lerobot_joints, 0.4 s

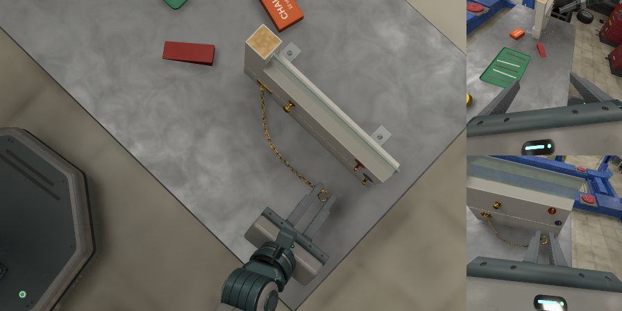R joints 67 103 -86 111 -122 20 34, 543 -667 109, 80 -6 -59, -5 -100 2, 19. L joints 64 30 -43 99 -82 83 -8, 612 26 213, -4 -76 -65, -92 -22 31, 128. Torso joints 693. Base. Camera 397 -581 1300, 9 7 -99, 59 -81 0
{"right_j1.pos": 67.5, "right_j2.pos": 102.8, "right_j3.pos": -86.3, "right_j4.pos": 110.7, "right_j5.pos": -121.7, "right_j6.pos": 20.4, "right_j7.pos": 34.1, "right_grip.pos": 15, "left_j1.pos": 64.4, "left_j2.pos": 30.0, "left_j3.pos": -43.2, "left_j4.pos": 99.3, "left_j5.pos": -81.6, "left_j6.pos": 83.2, "left_j7.pos": -7.7, "left_grip.pos": 100, "t1.pos": 692.7, "forward.pos": 0.0, "left.pos": 0.0, "turn_left.pos": 0.0}

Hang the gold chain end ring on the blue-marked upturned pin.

{"right_j1.pos": 78.8, "right_j2.pos": 101.7, "right_j3.pos": -98.0, "right_j4.pos": 105.9, "right_j5.pos": -142.1, "right_j6.pos": 14.8, "right_j7.pos": 54.0, "right_grip.pos": 12, "left_j1.pos": 64.4, "left_j2.pos": 30.0, "left_j3.pos": -43.2, "left_j4.pos": 99.4, "left_j5.pos": -81.6, "left_j6.pos": 83.2, "left_j7.pos": -7.7, "left_grip.pos": 100, "t1.pos": 692.7, "forward.pos": 0.0, "left.pos": 0.2, "turn_left.pos": 0.0}
